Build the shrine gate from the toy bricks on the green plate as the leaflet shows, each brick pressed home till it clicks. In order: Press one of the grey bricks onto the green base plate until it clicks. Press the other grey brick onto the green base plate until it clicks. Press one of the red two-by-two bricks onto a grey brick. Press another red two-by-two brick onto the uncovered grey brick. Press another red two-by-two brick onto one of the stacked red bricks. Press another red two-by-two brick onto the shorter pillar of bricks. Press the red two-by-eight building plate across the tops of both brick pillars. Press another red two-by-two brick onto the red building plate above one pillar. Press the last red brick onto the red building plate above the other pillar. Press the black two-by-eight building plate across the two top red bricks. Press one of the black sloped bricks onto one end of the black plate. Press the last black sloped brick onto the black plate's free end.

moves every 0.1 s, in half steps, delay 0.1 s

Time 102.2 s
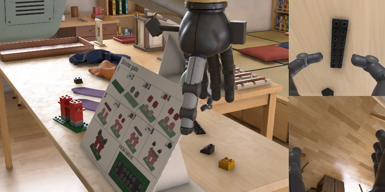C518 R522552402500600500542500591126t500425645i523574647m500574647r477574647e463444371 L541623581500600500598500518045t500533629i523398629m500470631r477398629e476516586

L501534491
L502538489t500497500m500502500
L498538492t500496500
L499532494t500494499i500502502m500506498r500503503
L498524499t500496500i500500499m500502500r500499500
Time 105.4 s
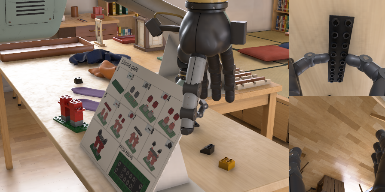C518 R522553402500600500542500591126t500425645i523574647m500574647r477574647e463444371 L533629579500600500597500525025t500523629i523412640m500480630r477413641e470520592

L394460510497488501500
L386460510497488501500i500503501
L385460512500488500500i500503502r500503501e419476571
L387460513500488500500i500504502r500503501
L387460513499488502500i500504502
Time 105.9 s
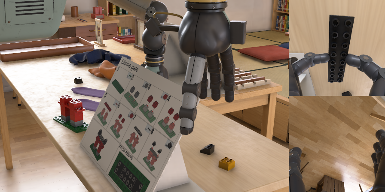C518 R522552402500600500542500591126t500425645i523574647m500574647r477574647e463444371 L505618582501600501593498537025t500523629i523415642m500480630r477420644e449514616

L385460512499488502500i500502501
L387462513499488502500i500502501
L389466514501488503500
L387470513499488502500
L384476514499488502500
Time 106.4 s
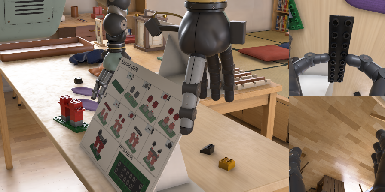C518 R522552402500600500542500591126t500425645i523574647m500574647r477574647e463444371 L475608585501600501588498548025t500523629i523419644m500480630r477422645e423509629

L384486514500488500500e393482515
L394498513500488500500e401482506
L407506512501488503500
L434516507501488503500
L457522503500488500500
